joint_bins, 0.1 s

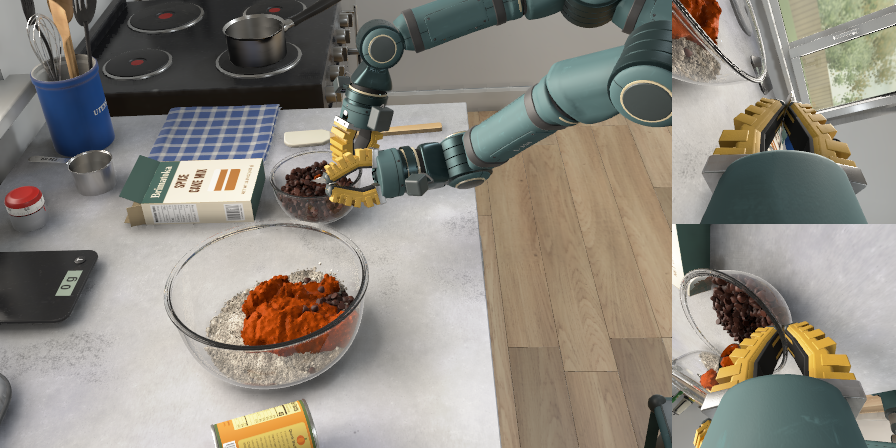R joints 20 60 32 54 -38 57 -122, 765 -229 70, 29 24 -93, -71 -60 -38, 2. L joints -26 66 -3 79 44 -66 22, 773 -34 148, 96 26 0, 12 -43 90, 0. Torso joints 97. Camera 635 1008 813, 11 -81 -57, -99 -7 -8

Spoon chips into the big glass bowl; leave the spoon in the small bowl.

128 128 128 128 128 128 128 1 128 132 129 124 129 127 130 0 128
